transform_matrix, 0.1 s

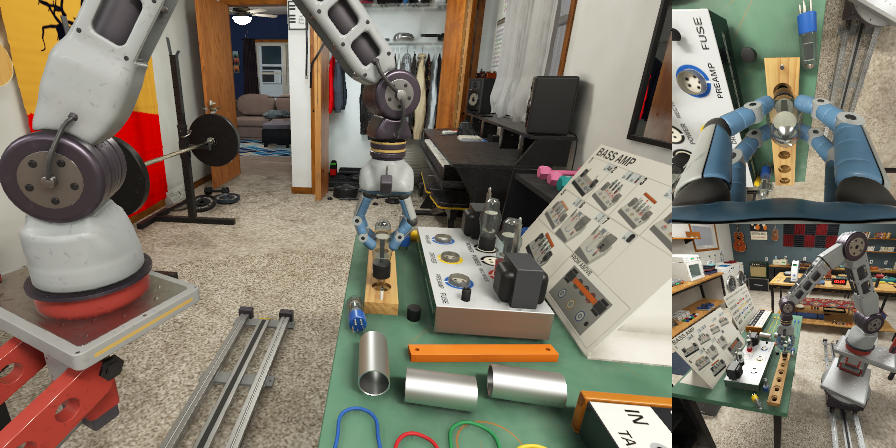R 606 -370 121, 0 0 -100, -38 93 0, 21, tips 19 -18 146, 18 19 146, -18 18 145, -18 -17 146. Camera -29 -609 391, 83 44 -34, 47 -88 1
matrix: -0.926 -0.378 -0.001 0.606 -0.378 0.926 0.001 -0.370 0.000 0.001 -1.000 0.121; gripper: 0.021; thumb: 0.019 -0.018 0.146; index: 0.018 0.019 0.146; middle: -0.018 0.018 0.145; ring: -0.018 -0.017 0.146

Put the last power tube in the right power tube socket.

matrix: -0.926 -0.378 -0.012 0.613 -0.378 0.926 0.017 -0.376 0.004 0.020 -1.000 0.126; gripper: 0.006; thumb: 0.018 -0.005 0.140; index: 0.018 -0.003 0.136; middle: -0.018 -0.002 0.136; ring: -0.018 0.005 0.136
